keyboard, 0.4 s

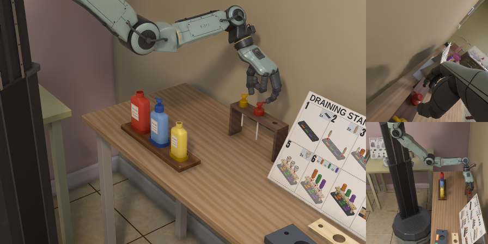R 269 781 1591, 0 100 0, 74 0 -67, 55, tips 19 19 149, 31 93 150, 8 93 150, -13 48 79. Base. Camera 983, 1 49 87, 100 -2 0

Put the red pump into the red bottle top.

> f34 x5 thumb 1 3 0 index -1 -2 0 middle 0 -2 1 ring 0 0 1
